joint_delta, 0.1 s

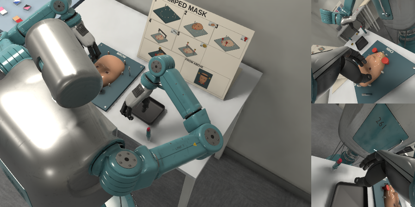R joints 73 17 -68 105 106 -101 -74, 312 -29 91, 0 0 -100, -96 27 0, 37, tips 15 21 124, 24 73 126, 6 73 125. L joints 14 56 10 126 97 -95 -42, 348 295 109, 0 -1 -100, -17 99 -1, 38, tips 15 -20 125, 24 -73 125, 6 -73 125. Torso joints 279. Base. Camera -95 -519 1154, 38 37 -84, 72 -70 2

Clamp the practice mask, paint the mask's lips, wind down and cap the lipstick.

R500500500500500500501500t500500500i500501500m500501500 L386526618453540478392501t500500500i499500501 B500500500
